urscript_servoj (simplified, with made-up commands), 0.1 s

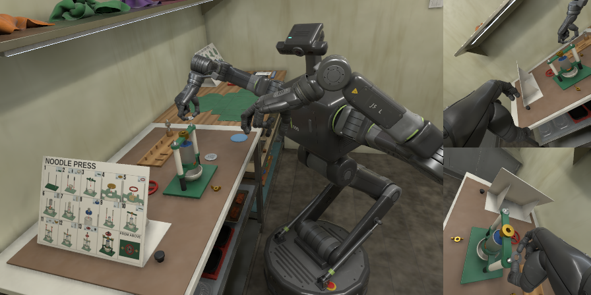R joints 130 69 -91 118 91 -79 36, 458 -266 256, 0 0 -100, 97 25 0, 10, tips 18 29 107, 18 63 108, 6 44 65, -10 42 57, -22 41 52. L joints 127 69 -72 108 111 -74 7, 440 235 384, 22 -20 -96, -71 64 -30, 66, tips 15 -6 124, 24 -87 125, 7 -88 125, -10 -41 66, -21 -39 60. Torso joints 188. Base. Camera 830 823 736, -36 -80 -48, -88 46 -10
right: servoj([2.2606, 1.2033, -1.5956, 2.0544, 1.5897, -1.3705, 0.6362])
right: rq_move(228)
right: set_thumb([0.018, 0.029, 0.107])
right: set_index([0.018, 0.063, 0.108])
right: set_middle([0.006, 0.044, 0.065])
right: set_ring([-0.010, 0.042, 0.057])
right: set_little([-0.022, 0.041, 0.052])
left: servoj([2.2215, 1.2047, -1.2531, 1.8901, 1.9390, -1.2845, 0.1271])
left: rq_move(79)
left: set_thumb([0.015, -0.006, 0.124])
left: set_index([0.024, -0.087, 0.125])
left: set_middle([0.007, -0.088, 0.125])
left: set_ring([-0.010, -0.041, 0.066])
left: set_little([-0.021, -0.039, 0.060])
set_torso([0.188])
set_base([0.000, 0.000, 0.0000])

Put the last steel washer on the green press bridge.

right: servoj([2.2522, 1.2083, -1.5983, 2.0592, 1.5823, -1.3635, 0.6371])
right: rq_move(238)
right: set_thumb([0.018, 0.030, 0.106])
right: set_index([0.019, 0.059, 0.106])
right: set_little([-0.021, 0.041, 0.053])
set_base([0.000, 0.000, 0.0001])
